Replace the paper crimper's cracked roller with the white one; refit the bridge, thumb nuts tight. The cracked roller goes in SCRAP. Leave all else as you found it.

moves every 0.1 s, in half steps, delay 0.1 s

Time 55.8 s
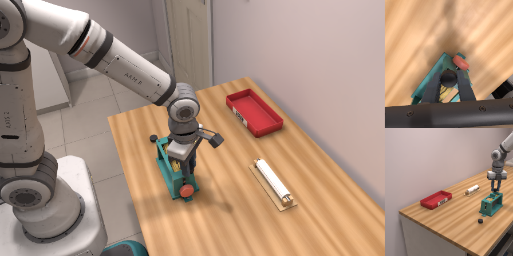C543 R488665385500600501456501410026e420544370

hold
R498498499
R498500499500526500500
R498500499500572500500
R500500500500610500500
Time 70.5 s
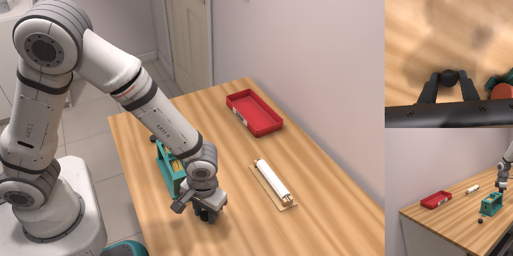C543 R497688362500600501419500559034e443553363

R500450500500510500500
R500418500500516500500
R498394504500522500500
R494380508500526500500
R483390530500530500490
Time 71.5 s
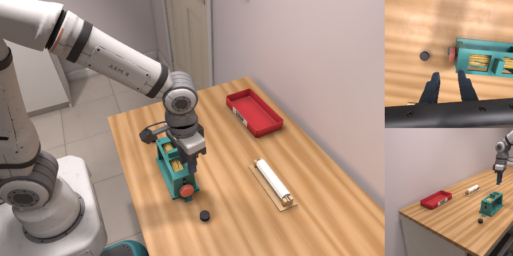C543 R487653381501600500448501586030e412542367

R446510601502522501500
R458522578502518501500
R475536548
R490546524502504501500
R495546507
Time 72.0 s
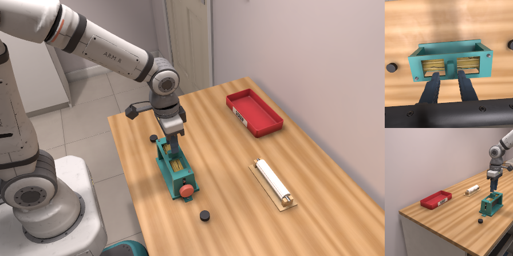C543 R476658401501600500462500592030e408542370

R500542500
R500530500
hold
hold
hold
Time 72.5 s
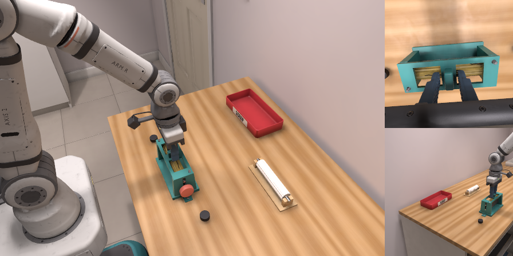C543 R476666401501600501462500592030e414543373

hold
R500500500500500500470
hold
hold
hold
hold
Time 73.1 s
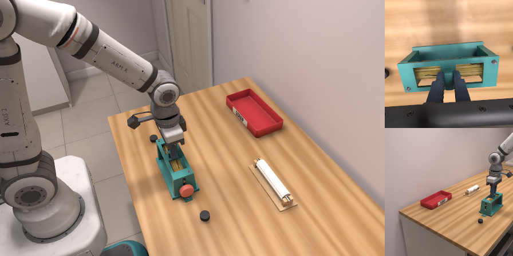C543 R476666401501600501462500592014e414543373

hold
R501498498
R501490498
R500478500
R500468500
R504462502
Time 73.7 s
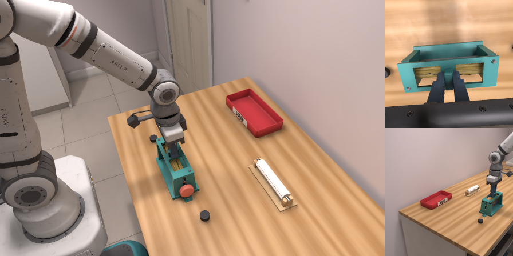C543 R476664401501600501462500592013e413543372

R520456509
R543454516
R576472531
R603496540
R609532545
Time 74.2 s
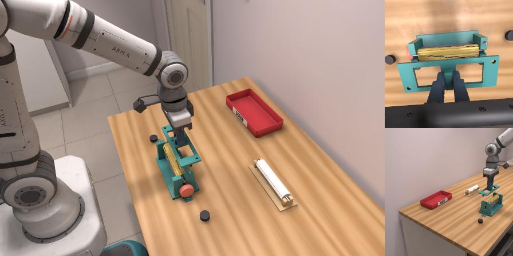C543 R484654404501600501462500592013e414543373

R594560539
R558590523
R526606509
R504596502
R498574499
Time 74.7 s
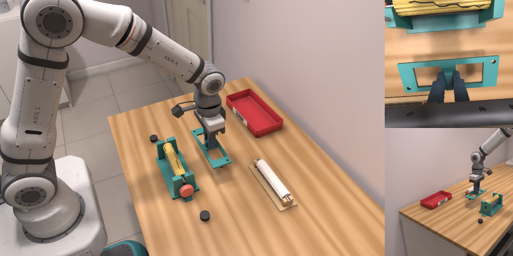C543 R503670412500600500462500592013e437552383

R498548499
R498530499
R500514500
hold
hold
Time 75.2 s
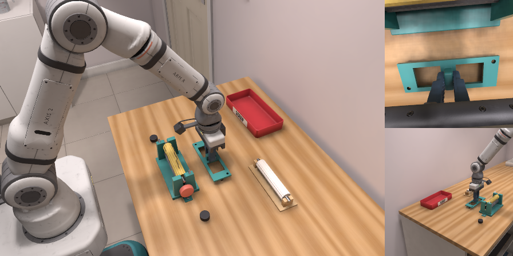C543 R503683412501600501462500592013e444556386

hold
R498500499500500500510
R498500499500500500508
hold
hold
R500492500500500500523
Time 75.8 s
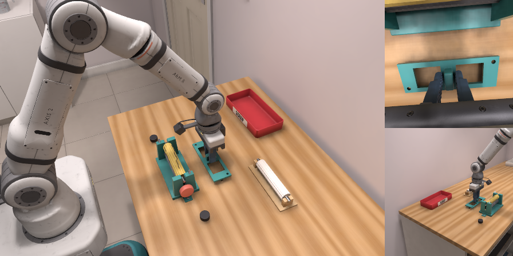C543 R503683412501600501462500592021e444556386

R500478500
R500450500
R500418500
R491400496500484500500
R475402487500458500500
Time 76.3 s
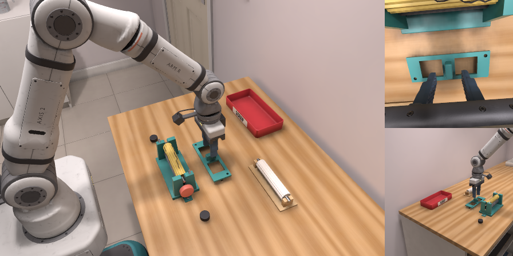C543 R503671412501600501461500592044e439553383

R459428480500430500500
R448458475499412502500
R442484473497402501500
R441496470498398499500
R441500470500398500500
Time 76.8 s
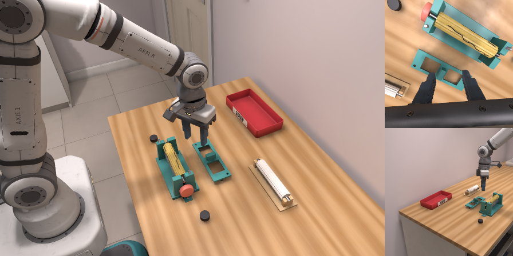C543 R491658406501600500412500548044e423546376

R442500473500398500500
R446514474500404500500
R451538477500414500500
R466556483500440500500
R485564494499470502500
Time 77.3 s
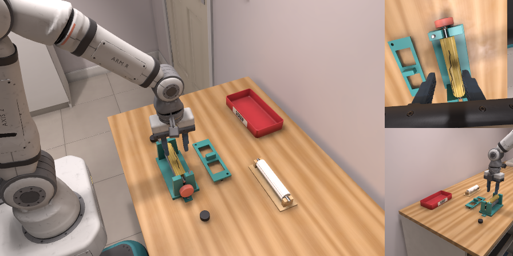C543 R478663400501600501405501469044e413543372

R496556498
R500546500
R500528500
R500512500
hold
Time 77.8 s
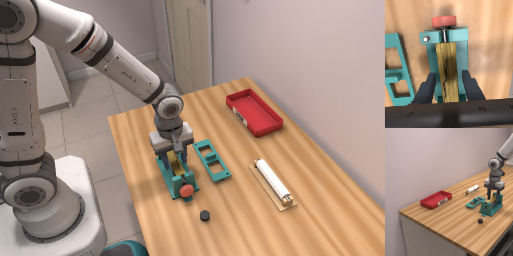C543 R477674399500600501407500462044e421545375

hold
R500500500501500498460
R500500500500500500460
R500500500500500500460
R500500500500500500464
hold
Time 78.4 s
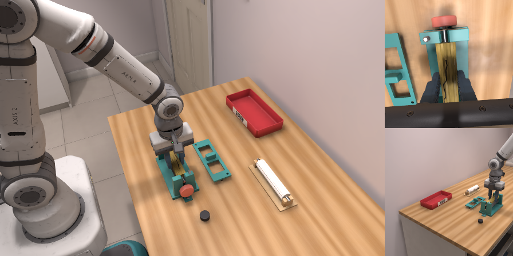C543 R477674399500600501407500462028e421545375

hold
R500498500
R500488500
R500474500
R500460500
R500452500
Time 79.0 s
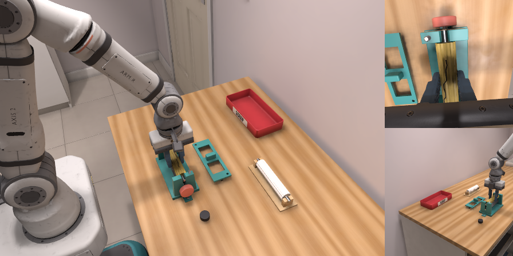C543 R477672399500600501407501462027e419544374

R505440504
R513432514
R539448545
R568476575
R588504593
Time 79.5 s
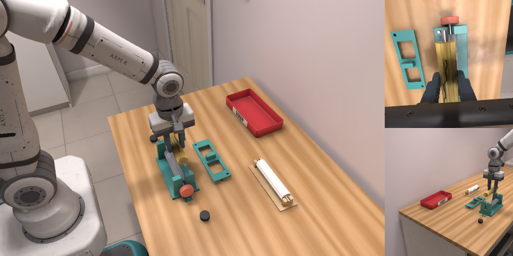C543 R480658403501600501407501462027e413543372

R593516593500498500500
R593522588
R596524590
R597526588
R595524587501498498500
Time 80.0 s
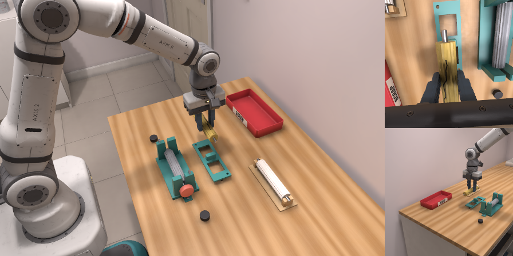C543 R503661425500600500408500462027e435552387

R595524587
R597524588
R597526588
R595526587501498498500
R591524583
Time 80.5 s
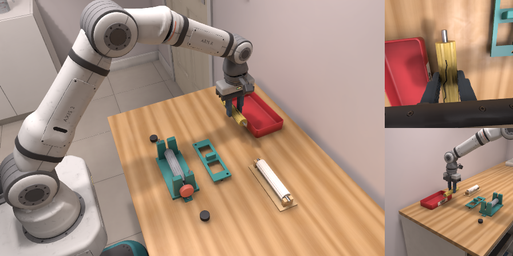C543 R526668448500600500408500461027e455571402

R584522578
R562516557
R541510537
R520502515
hold
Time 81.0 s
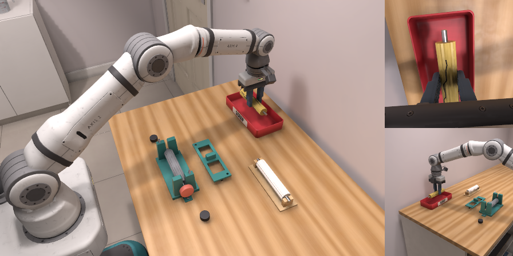C543 R544673464500600500408500460027e468594413

hold
hold
R500498500
R500506500
R498522499
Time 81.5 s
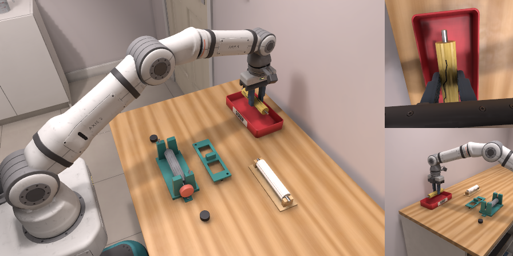C543 R545673465501600500408501460027e469596414

R496540498502498501500
R496552498
R496550498500500500500
R498538499
R498522499
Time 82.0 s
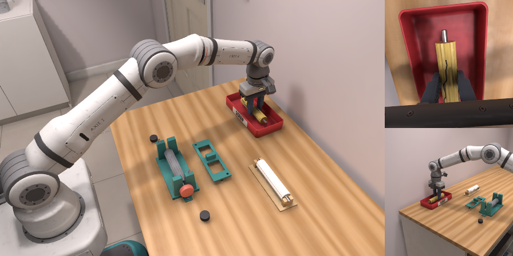C543 R544683465500600500409501459027e470598414

hold
hold
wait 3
R500500500500500500510
R500500500500500500508
hold
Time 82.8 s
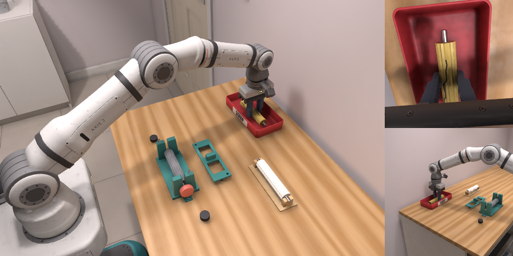C543 R544686465501600500409501459027e470599415

hold
R500490500
R500476500
R499448497
R498416495
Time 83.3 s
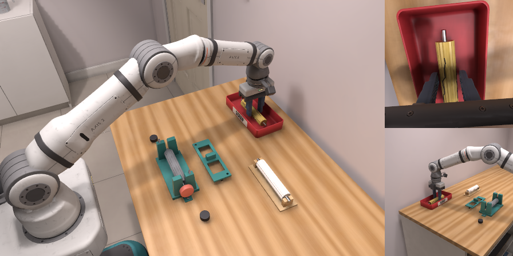C543 R544683465501600500409501459035e470599414

R501410468500500500509
R504434425
R507466388
R507486372500502500500
R506496370
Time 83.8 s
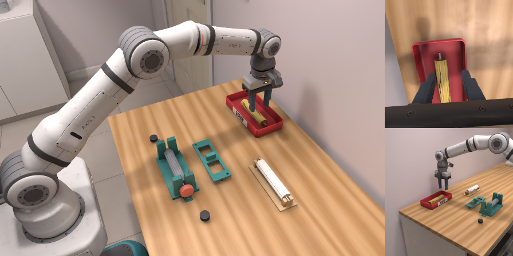C543 R545667449501600501409501460044e467586406

R506502370499502502500
R507500368
R506500370500502500500
R506500370
R504500369
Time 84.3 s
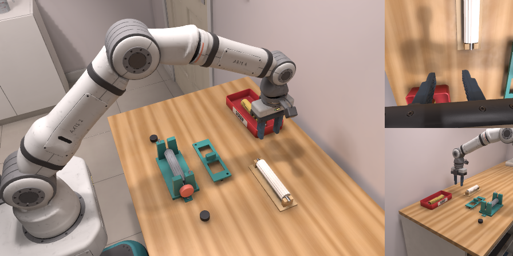C543 R547667416501600501408501461044e465575389

R507500372
R507500379499502502500
R506500400
R502500429498502499500
R501500461
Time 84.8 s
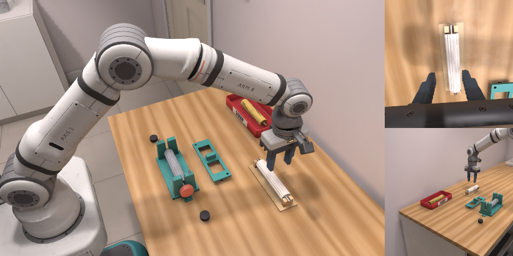C543 R549667387500600501408500462044e465571375

R500498485
hold
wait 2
R500500500
R500502500
R496516505
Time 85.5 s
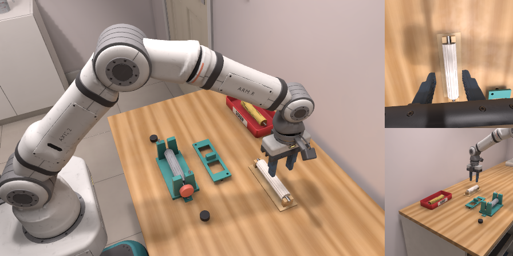C543 R549667383501600500407501462044e465570373

R491534511
R489556515
R492566514
R495562507
R498544504
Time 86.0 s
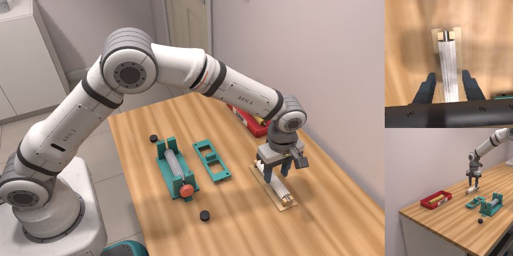C543 R547679386501600500407501462044e467573374

R500524500
hold
hold
R498498499500500500460
R500498500500500500460
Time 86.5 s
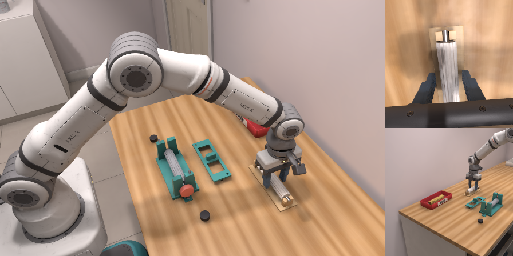C543 R547683386501600500407501462044e469575375

R500498500500500500460
R500500500500500500467
hold
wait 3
R500486500
R498470499
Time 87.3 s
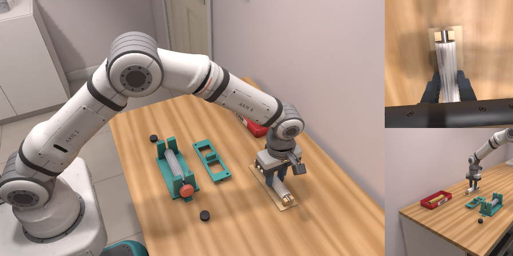C543 R547683386501600500407501462027e469575375

R497444501
R491426500
R469408506
R441402509
R410422518
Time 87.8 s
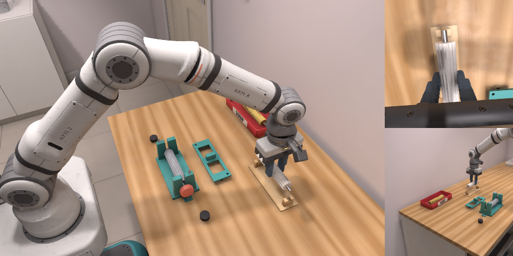C543 R545669386501600500407501462027e462568374

R386454521
R374482524501500503500
R370494524
R370500524
R370500524
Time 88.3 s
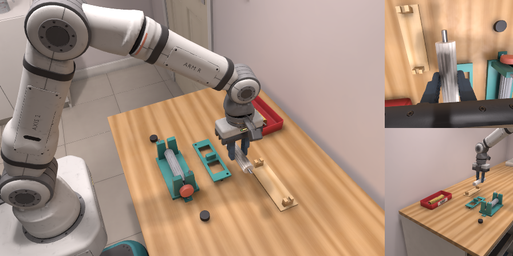C543 R518658391501600501407501462027e439552374

R370500524
R371502525
R379508524
R395516520
R434526513
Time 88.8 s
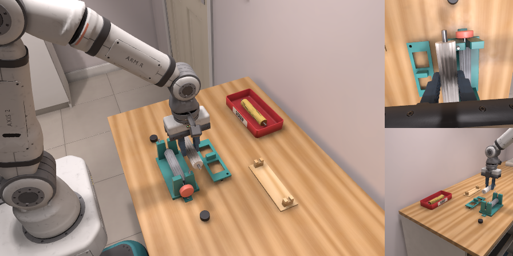C543 R486659397501600501407501462027e416543372

R472532505
R497524503
R500510500
hold
hold
